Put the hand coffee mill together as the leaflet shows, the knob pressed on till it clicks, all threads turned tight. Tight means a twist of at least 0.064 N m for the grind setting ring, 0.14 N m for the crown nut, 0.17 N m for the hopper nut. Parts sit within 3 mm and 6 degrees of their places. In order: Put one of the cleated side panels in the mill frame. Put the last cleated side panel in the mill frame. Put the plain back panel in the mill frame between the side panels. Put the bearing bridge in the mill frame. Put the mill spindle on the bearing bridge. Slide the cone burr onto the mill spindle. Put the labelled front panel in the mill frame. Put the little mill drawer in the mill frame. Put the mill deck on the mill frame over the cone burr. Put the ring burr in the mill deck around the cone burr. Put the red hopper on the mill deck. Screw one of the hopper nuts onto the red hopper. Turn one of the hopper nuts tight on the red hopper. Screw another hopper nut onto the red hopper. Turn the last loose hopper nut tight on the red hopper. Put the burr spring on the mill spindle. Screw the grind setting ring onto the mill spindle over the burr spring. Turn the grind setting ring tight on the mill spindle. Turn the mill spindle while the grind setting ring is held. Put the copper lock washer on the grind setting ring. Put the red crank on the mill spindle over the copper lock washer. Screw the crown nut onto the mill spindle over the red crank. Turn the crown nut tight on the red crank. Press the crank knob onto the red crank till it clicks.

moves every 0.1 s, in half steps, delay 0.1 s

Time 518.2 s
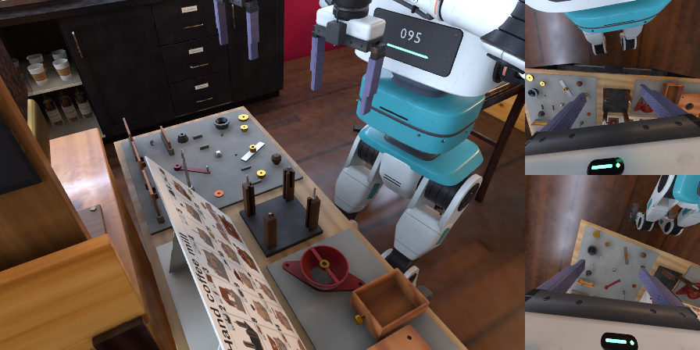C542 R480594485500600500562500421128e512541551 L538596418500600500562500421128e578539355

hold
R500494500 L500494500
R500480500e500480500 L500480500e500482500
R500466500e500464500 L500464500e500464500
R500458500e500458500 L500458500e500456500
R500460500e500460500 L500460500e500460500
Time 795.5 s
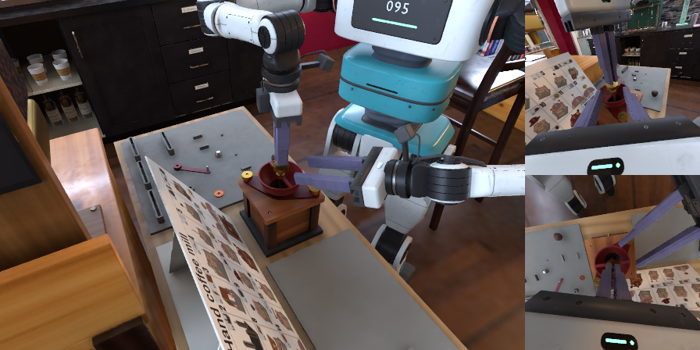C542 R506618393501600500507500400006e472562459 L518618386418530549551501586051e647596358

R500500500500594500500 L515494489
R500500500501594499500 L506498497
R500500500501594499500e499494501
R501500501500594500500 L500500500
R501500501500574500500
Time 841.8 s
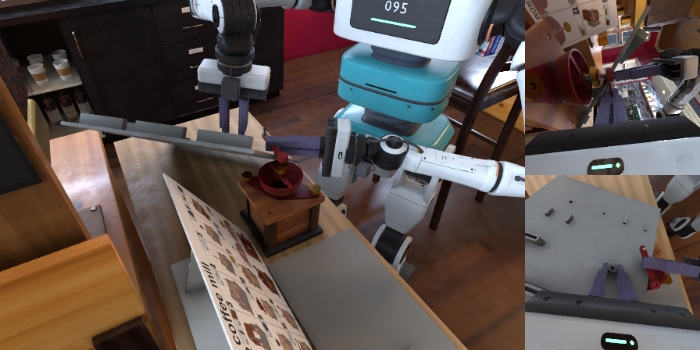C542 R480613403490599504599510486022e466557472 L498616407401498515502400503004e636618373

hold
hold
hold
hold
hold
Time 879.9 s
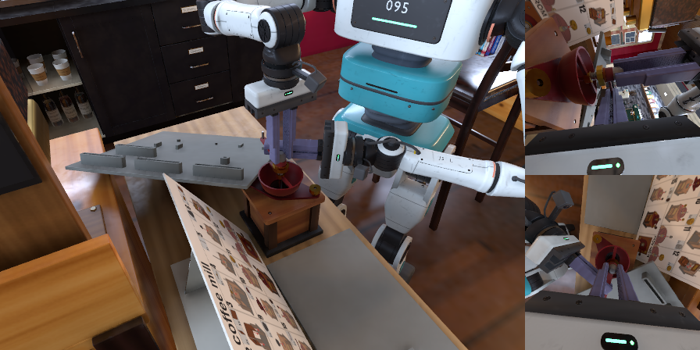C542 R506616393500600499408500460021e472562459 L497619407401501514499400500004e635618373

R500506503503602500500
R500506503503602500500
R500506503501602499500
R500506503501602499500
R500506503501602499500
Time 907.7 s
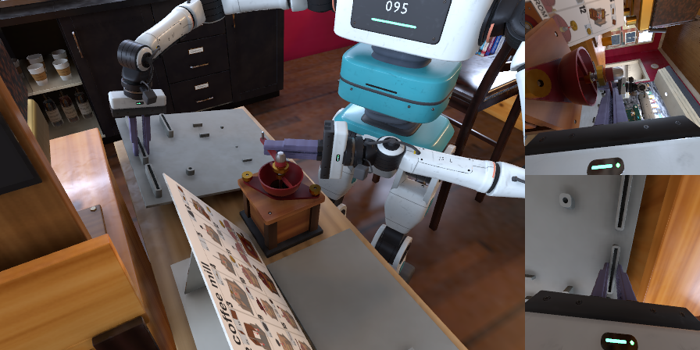C542 R411647439483598492412481457017e461571510 L497619407401501514499400500004e635618373

R497526497504504490500
R500524497504502490500
R500520500502502491500
R500516500502504491500
R500514500
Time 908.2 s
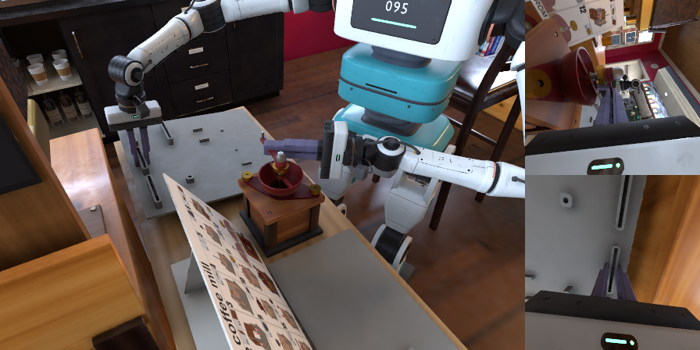C542 R410655438490599495411489456017e461574502 L497619407401501514499400500004e635618373

R501506501501502496500
R503498500500502497500
hold
hold
R500498500500502497500
R500500500
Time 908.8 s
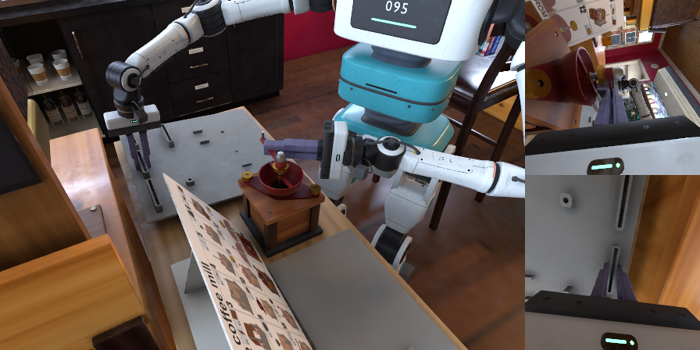C542 R410657438492600496411491456017e461576499 L497619407401501514499400500004e635618373

R500502500501502496500
R500504500
R501504499501502496500
R503504500501502496500
R503506500501502496500
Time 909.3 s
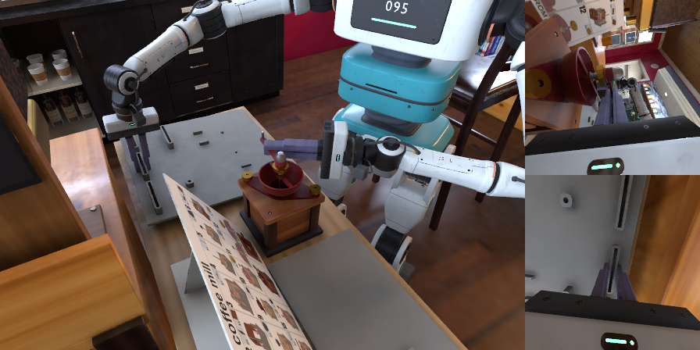C542 R410660438494600497410494456017e461577496 L497619407401501514499400500004e635618373

R501508501501502496500
R500506500501502496500
R500506500501502496500
R503506500501502496500
R503506500501502496500
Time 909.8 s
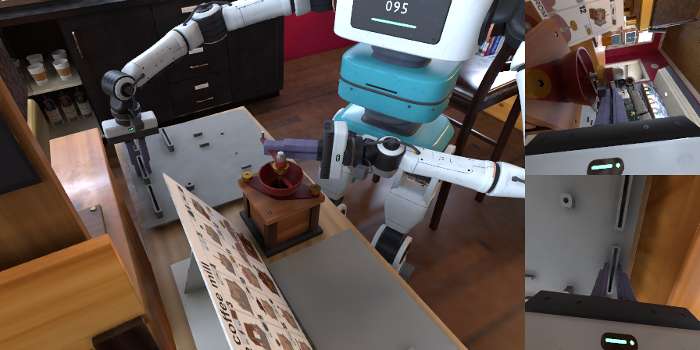C542 R409663438497600498410497456017e462578492 L497619407401501514499400500004e635618373

R503506500501502496500
R500504500501502496500
R500502500501502496500
R501500501
hold
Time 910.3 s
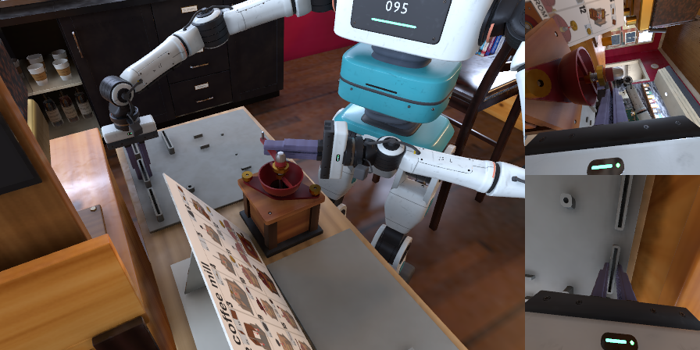C542 R409666438500600499410500456017e463580488 L497619407401501514499400500004e635618373

R503496500
hold
hold
R503498500501500501515
hold
hold
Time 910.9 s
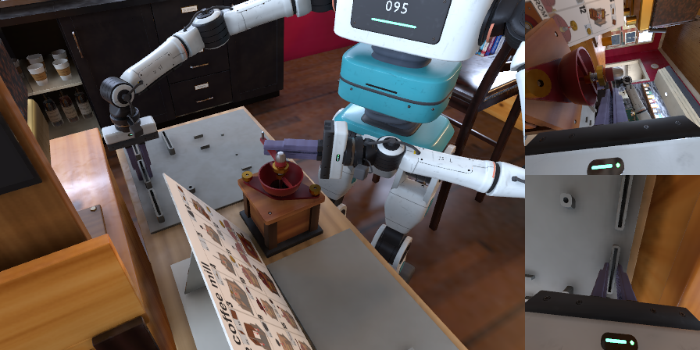C542 R410666438500600500410500456017e463580488 L497619407401501514499400500004e635618373

R499498501
R499492501
R500476500
R500458500
R503444500
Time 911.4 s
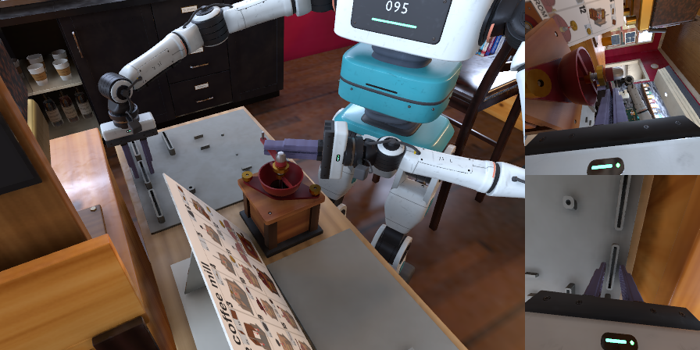C542 R409662438499600500410499456032e463579489 L497619407401501514499400500004e635618373

R515444487493502493504
R534458463481506485500
R547472448475510480500
R552478442473510479500
R554478441472510477500
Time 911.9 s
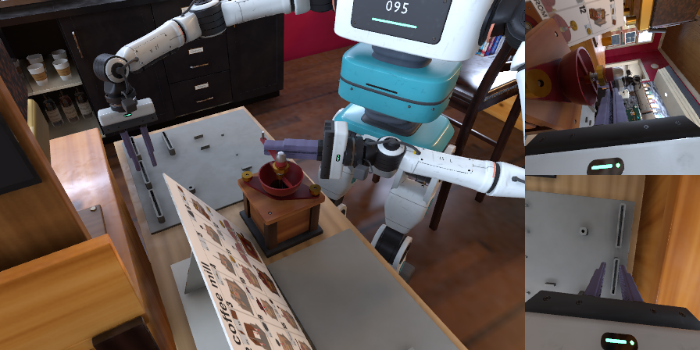C542 R417650429510598486408504461034e461575494 L497619407401501514499400500004e635618373

R554478441470510476500
R554478441472510474500
R554476441472510474500
R554474441472510474500
R551474444475510474500
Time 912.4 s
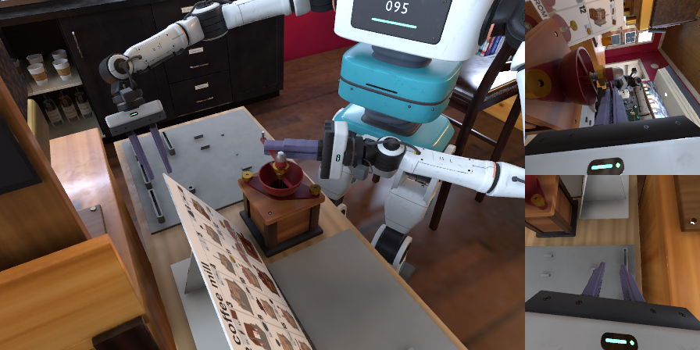C542 R432644413529586459407516468036e462578497 L497619407401501514499400500004e635618373

R552474442475508474500
R554474441473508473500
R551474444475508472500
R551472444475506472500
R550472442475506472500
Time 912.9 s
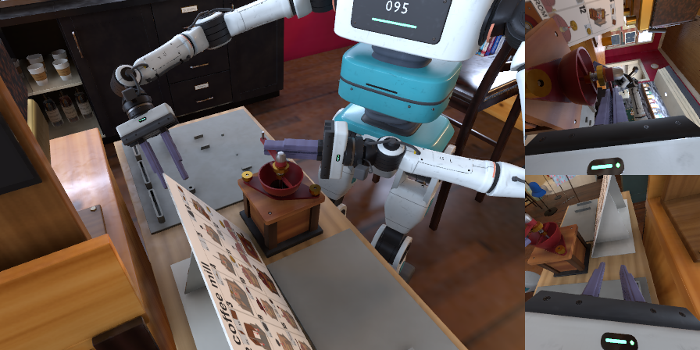C542 R447636397544564437410532470036e463585498 L497619407401501514499400500004e635618373

R551472444475506472500
R548472447476506473500
R544474451479506476500
R536480463483504480500
R524486476487502485500
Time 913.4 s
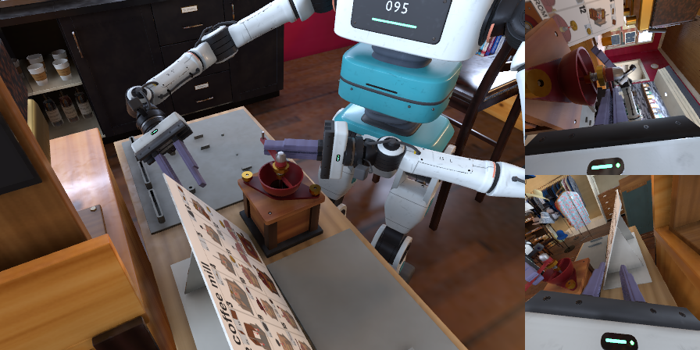C542 R460629382553537424419547466036e467593495 L497619407401501514499400500004e635618373

R512492487491500492500
R505496494
hold
hold
hold
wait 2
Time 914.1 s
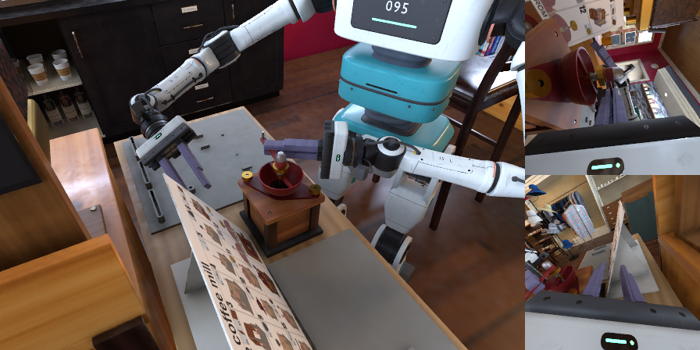C542 R462628380555530422421549463036e468596493 L497619407401501514499400500004e635618373

R500502500
hold
R500500500
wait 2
R505504491
R510506482
R514508478
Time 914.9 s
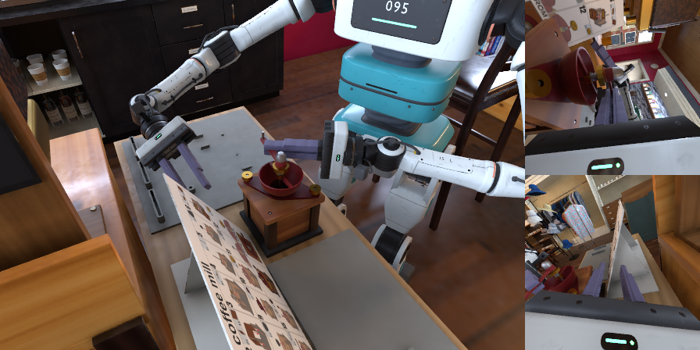C542 R462628379555530422421549463036e469596492 L497619407401501514499400500004e635618373

R516510477
R517512475
R517510475
R516508479
R512506484
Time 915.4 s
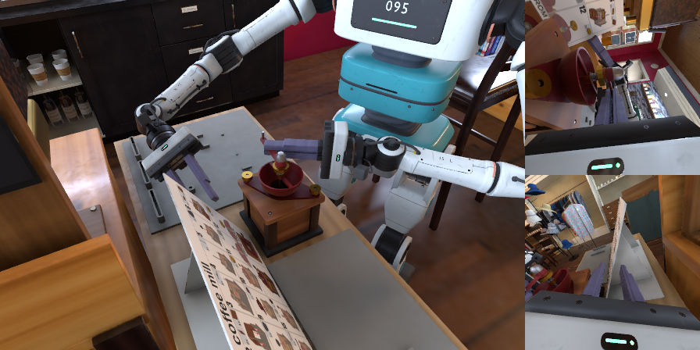C542 R467631372555530422421549463036e470598487 L497619407401501514499400500004e635618373

R507504490
hold
hold
R500498500500500500464
hold
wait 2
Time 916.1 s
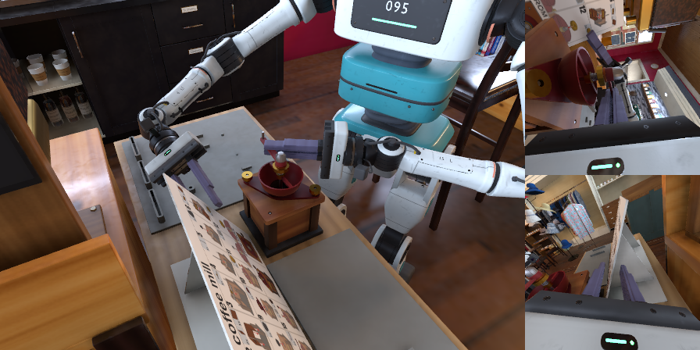C542 R469632370555530422421549463036e471598485 L497619407401501514499400500004e635618373

hold
hold
hold
hold
R493500507
R488500516
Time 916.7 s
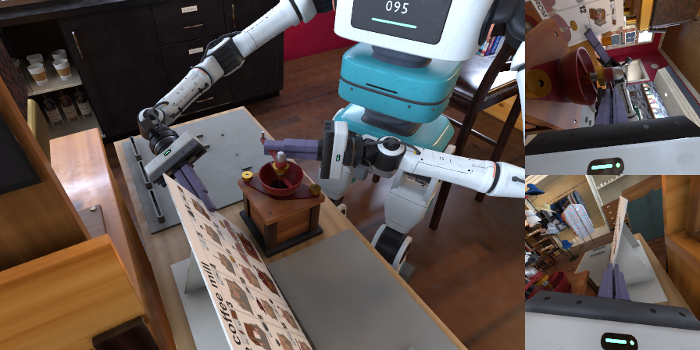C542 R469632370555530422421550463002e471598485 L497619407401501514499400500004e635618373

R483500519
R484500518
R484500518
R484500518500498500500
R483500519
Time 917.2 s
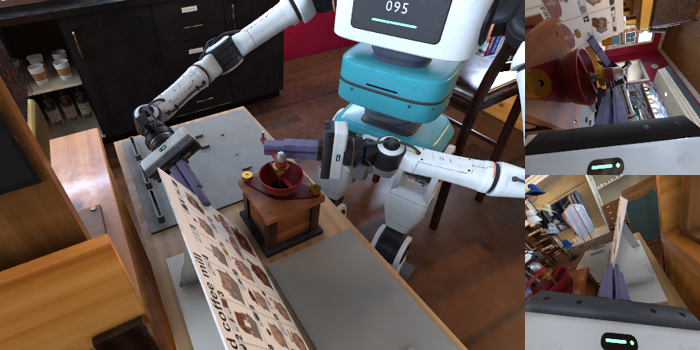C542 R465632374555530422421550463002e470598487 L497619407401501514499400500004e635618373

R484500518
R484500518
R484500518
R485500519
R485500519
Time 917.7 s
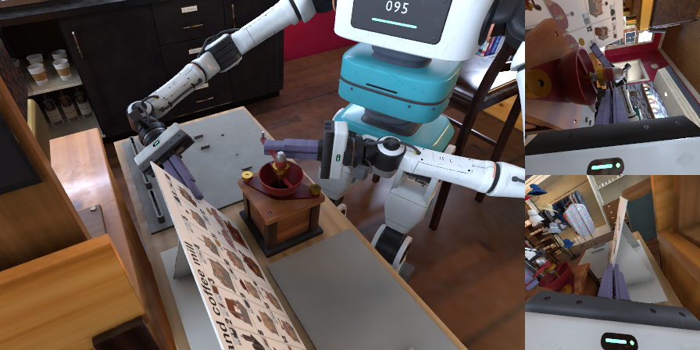C542 R460632379556530423422550463002e469597488 L497619407401501514499400500004e635618373

R485500516500498500500
R487500515
R492500509
hold
hold
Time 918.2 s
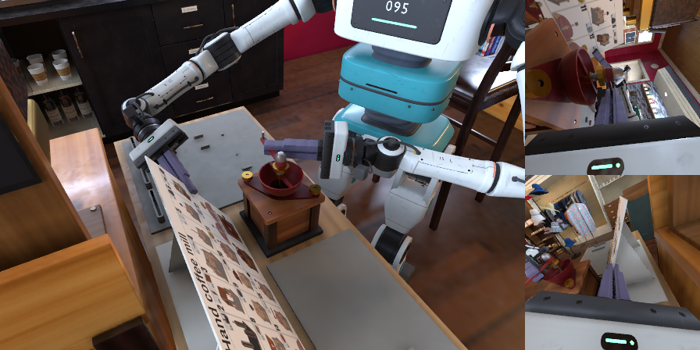C542 R457632384557530423422550462002e469596489 L497619407401501514499400500004e635618373

hold
R500500500499500501527
hold
hold
hold
hold
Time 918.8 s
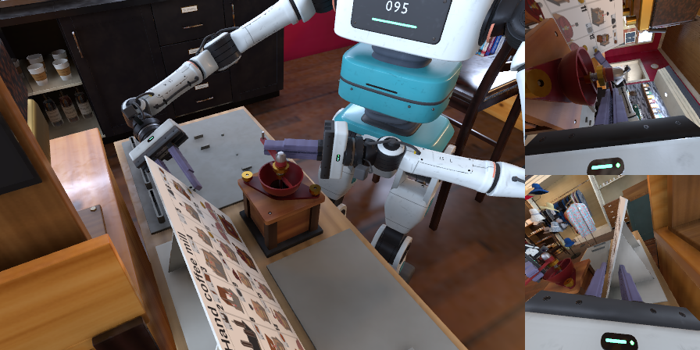C542 R457632384557530423422549462029e469596489 L497619407401501514499400500004e635618373

hold
R495496506
R487492518
R479488529
R474486538
R474486538
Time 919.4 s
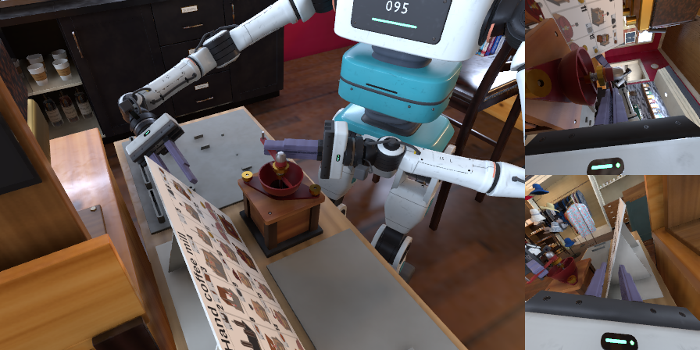C542 R453630388557530423422549462029e468595491 L497619407401501514499400500004e635618373

R477488531
R485492519
R495496509
hold
hold
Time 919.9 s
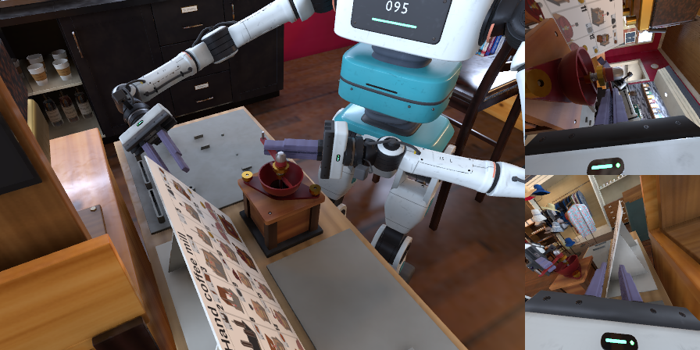C542 R449628394557530423422549462029e467593494 L497619407401501514499400500004e635618373

R502500513506502497510
R504500525511504494500
R507500546517506491500
R512500562525508487500e492478577
R512502573529512486500e494468587
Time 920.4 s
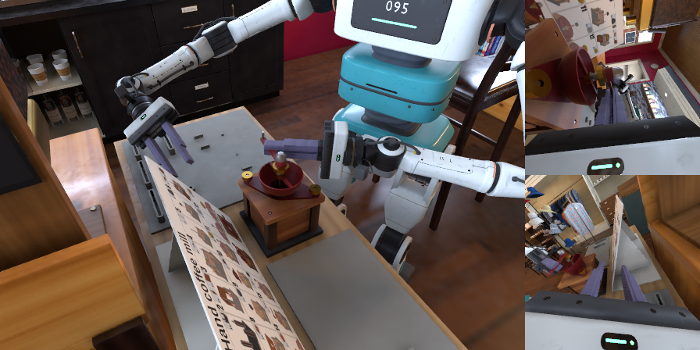C542 R450628402555535424423557470039e466592502 L497619407401501514499400500004e635618373

R512502579530512484500
R514500580529512483500
R512500579529514483500
R511502580530516484500
R511502580529516486500
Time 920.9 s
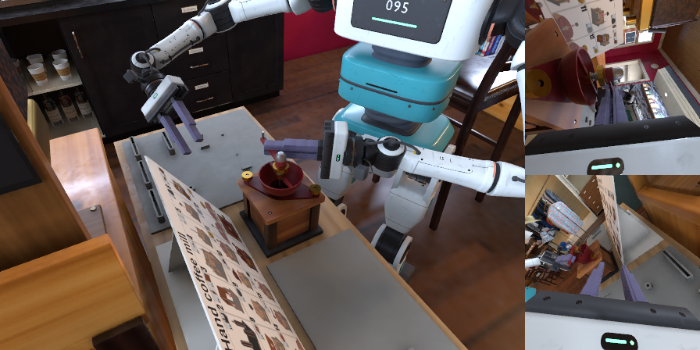C542 R453628423551548429431573499039e466582525 L497619407401501514499400500004e635618373

R514500580529516486500
R512500579529516486500
R511500580528518487500
R511500580528518487500
R513502582528518487500
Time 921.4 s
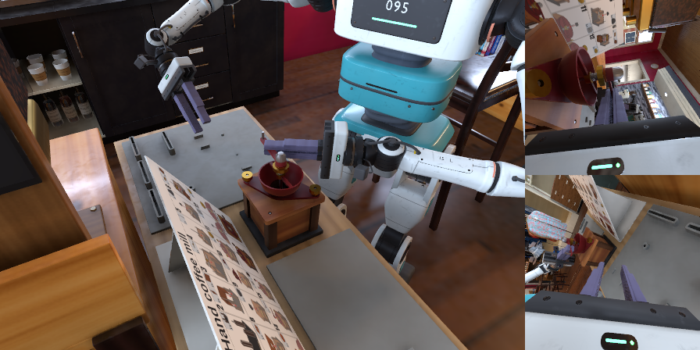C542 R457628446546561435444576532039e472568543 L497619407401501514499400500004e635618373

R514502580528520487500
R512500579528522487500
R511500580526522489500
R513500582526522489500e537450531
R513500582526524489500e538450526
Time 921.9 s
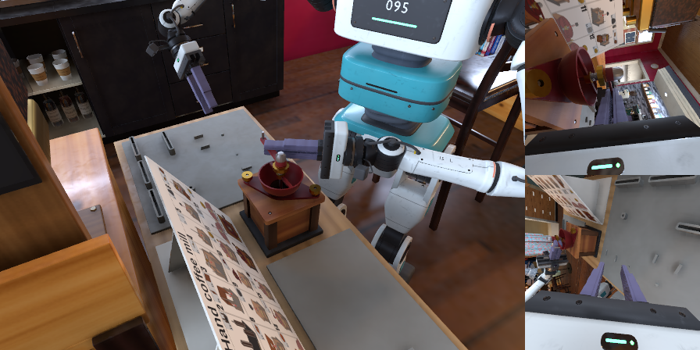C542 R460629468541572443462570561039e480551553 L497619407401501514499400500004e635618373

R511500580525524490500
R511500580526524492500
R511500580525524493500
R511500580524526492500
R513500582524526492500
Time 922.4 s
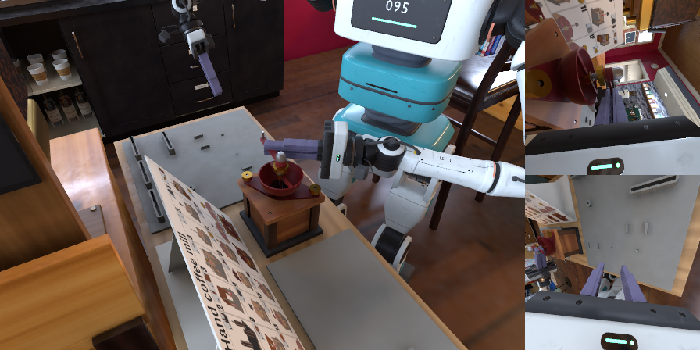C542 R463629490534581453485554583039e491536559 L497619407401501514499400500004e635618373

R511500580524526495500
R511500580524528495500
R513500582522528496500
R511500583522528496500
R510500582522530496500
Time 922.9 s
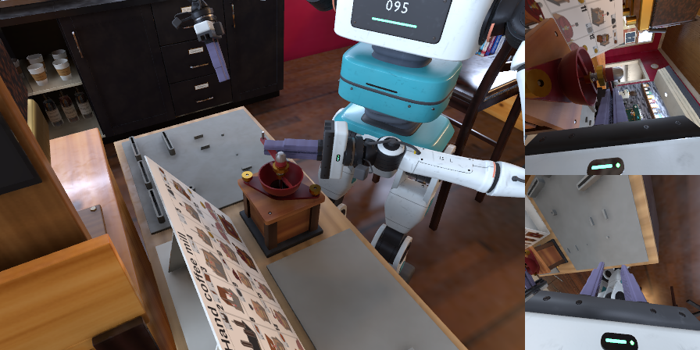C542 R466629513527589463512535593039e502523559 L497619407401501514499400500004e635618373

R511498580521530498500
R513498582520530499500
R513498582520530499500
R510500582520532499500
R510500582518532501500
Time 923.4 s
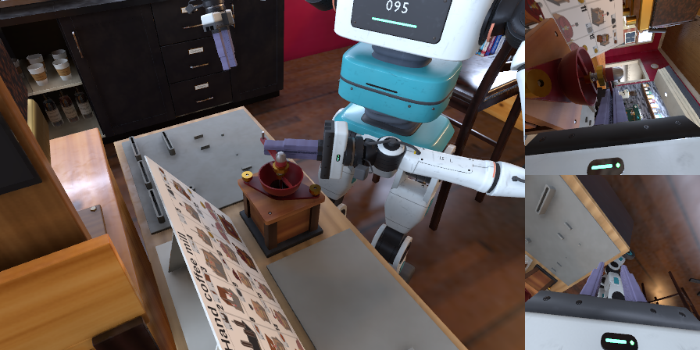C542 R469628535519595474540517590039e510513557 L497619407401501514499400500004e635618373

R510498582520532502500
R513498582520532502500e521484492
R513498582517532502500e518488495
R510498582516532503500e514488494
R510498582517532505500e511490494
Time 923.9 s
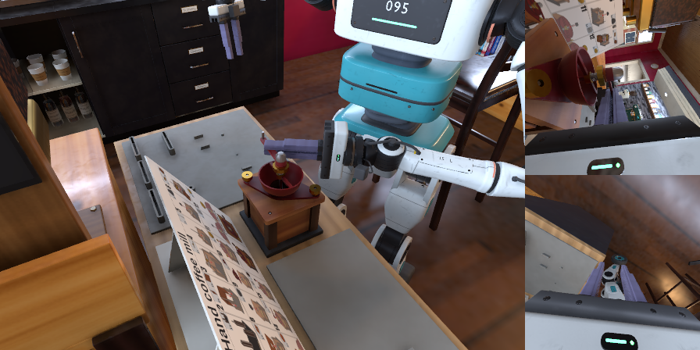C542 R472628558511598485566504575039e516509554 L497619407401501514499400500004e635618373

R511498580516532506500
R511498580516532506500
R509498576513530506500
R508498566512526505500
R507498549509520505500
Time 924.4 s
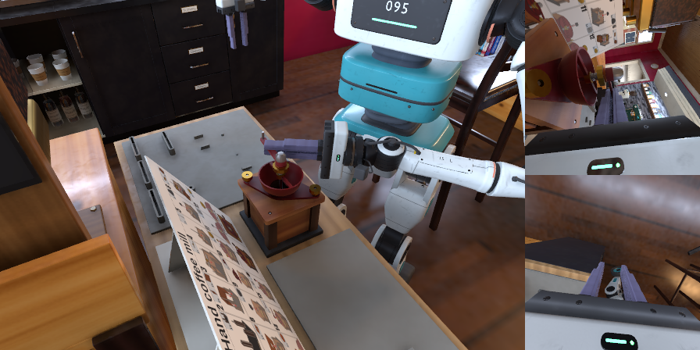C542 R475627580502600496586500552039e519507554 L497619407401501514499400500004e635618373

R506500529506512503500
R504498514504506501500
hold
R500500500500500500500
hold
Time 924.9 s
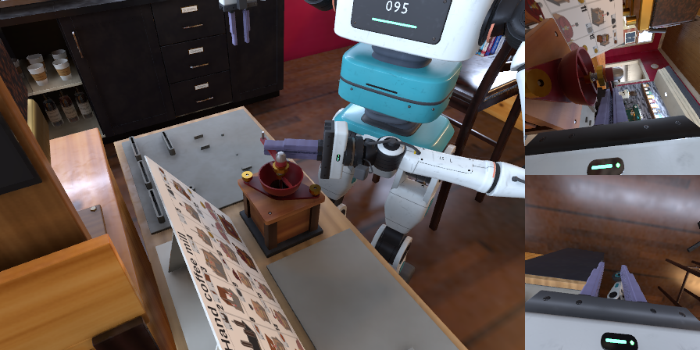C542 R476627585500600500590500544039e519507554 L497619407401501514499400500004e635618373

R501502499499500499461
R505504488496500499500
R513506474491500495500
R522508455484500491500
R527512441478500488500
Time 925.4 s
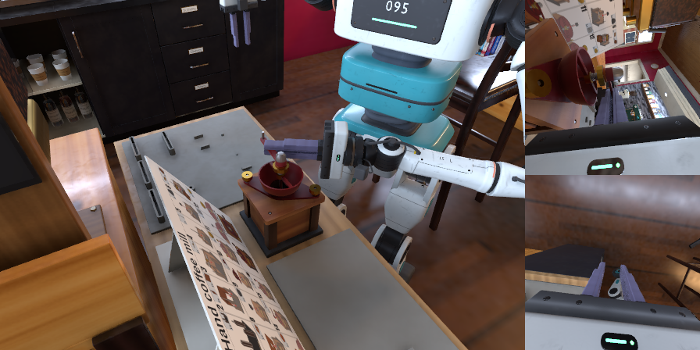C542 R478628581503600495590500544025e520507555 L497619407401501514499400500004e635618373

R532514435475500488500
R535514432474500487500
R533512430474500487500
R532512432474500487500
R532512435475500488500
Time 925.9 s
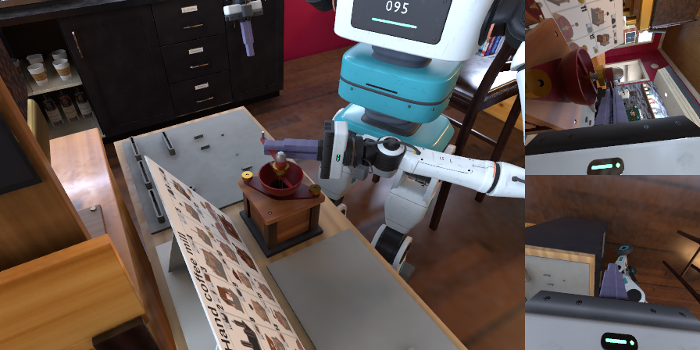C542 R487632563514595472590500544000e520510558 L497619407401501514499400500004e635618373

R530510440477500490500e504520520
R522506455483500492500e502518515
R514504472488500495500e498512509
R508502485e499506504
R501500496499500499500
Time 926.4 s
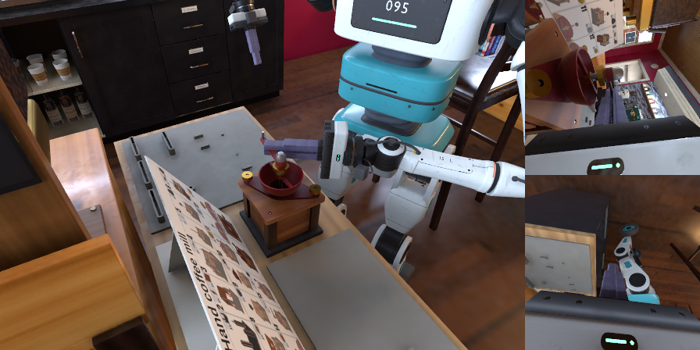C542 R493634551521588457590500544000e520514561 L497619407401501514499400500004e635618373

hold
hold
hold
Re481492488
Re463484475
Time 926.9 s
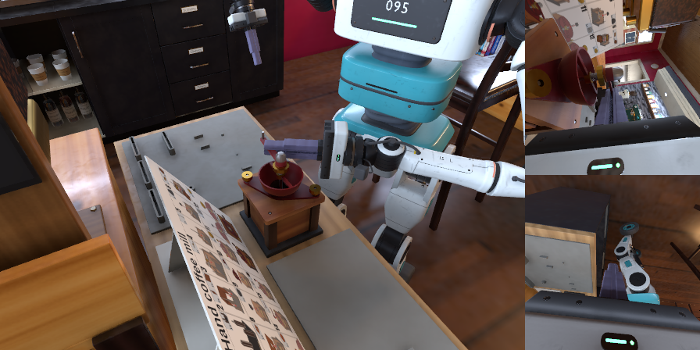C542 R492634550521588457590500544000e520515562 L497619407401501514499400500004e635618373

Re456484468
Re456488468
Re457490470
Re457492470
Re456496468
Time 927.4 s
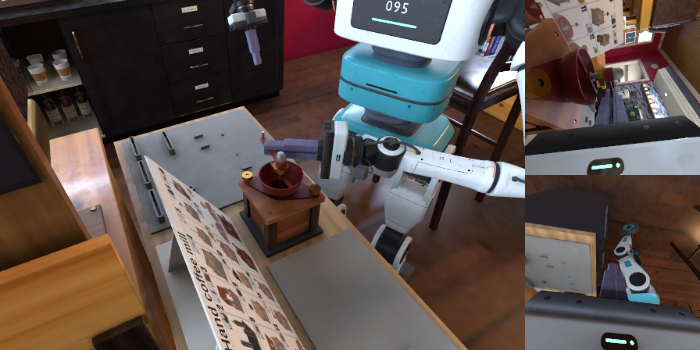C542 R493634550521588457590500544000e509511553 L497619407401501514499400500004e635618373

Re456498468
Re456500468
Re457504470
Re459508468
Re459510468
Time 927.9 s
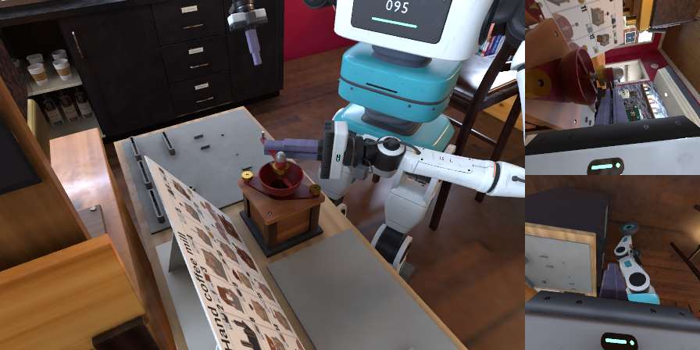C542 R493634550521588457590500544000e497510545 L497619407401501514499400500004e635618373

Re459512468
Re459516468
Re460518467
Re462520468
Re462524468
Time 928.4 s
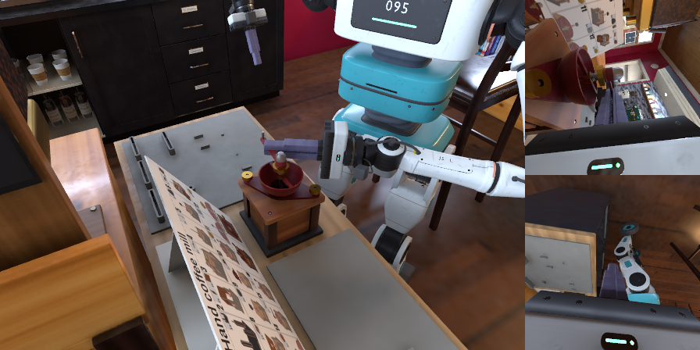C542 R492634551521588457590500544000e485514535 L497619407401501514499400500004e635618373

Re462526468
Re463530469
Re466530469
Re467534470
Re469536472
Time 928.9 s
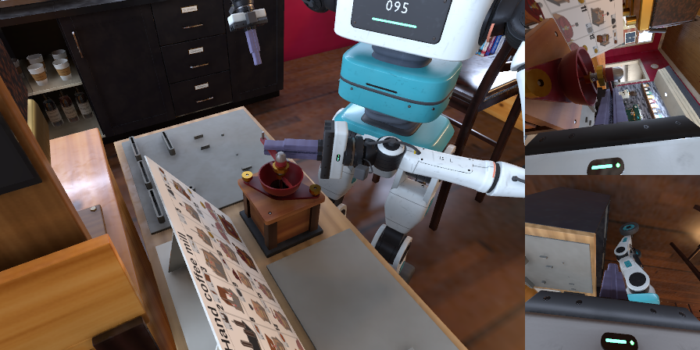C542 R493634551521588457590500544000e475521526 L497619407401501514499400500004e635618373

R501504499e473536479
R506518497496500502500e486530501
R511532497493502505500
R518552495488504508500
R525568493486504509500
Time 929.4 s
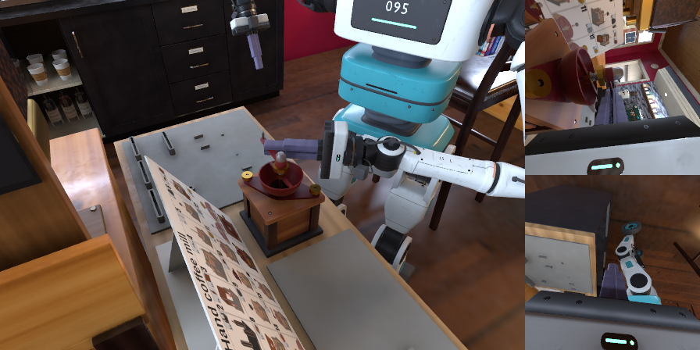C542 R494639550519587454590504543000e470530524 L497619407401501514499400500004e635618373

R528576493486506509500
R526576492483506509500
R526576492483506509500
R526576492486506509500
R526574492488506511500
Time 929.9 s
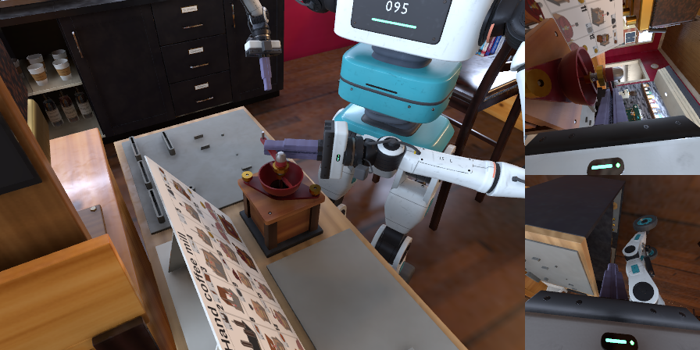C542 R502660548509579440591518537000e473547543 L497619407401501514499400500004e635618373

R528576493485506511500
R528576493485506511500
R528576493485506511500
R525576493488506511500
R525574493488506511500
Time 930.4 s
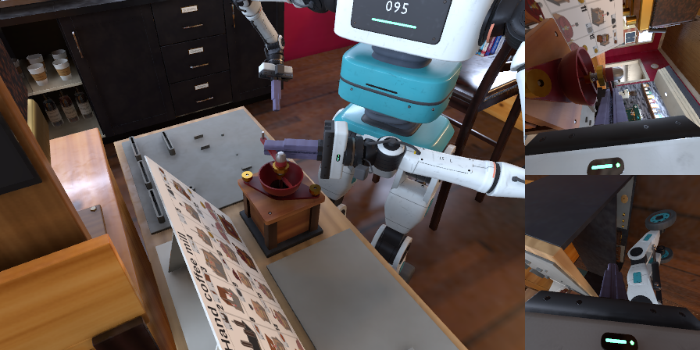C542 R509681545498569428591532528000e482573555 L497619407401501514499400500004e635618373

R525572493486506509500
R524566495489506509500
R518550498493506507500
R513532498496504504500
hold
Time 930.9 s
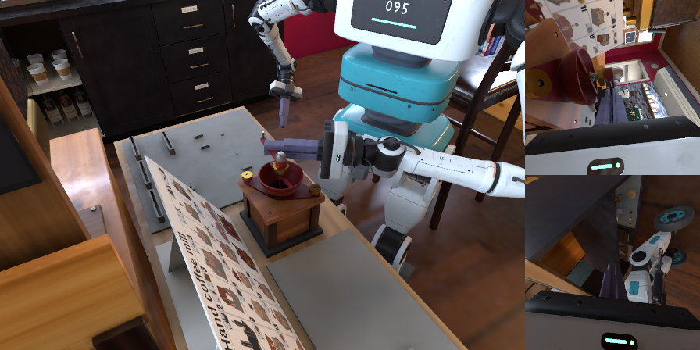C542 R515698544489560421589541519000e498595560 L497619407401501514499400500004e635618373

R501504501500500500500
hold
hold
R514500502503500500500
R531502507506502497500
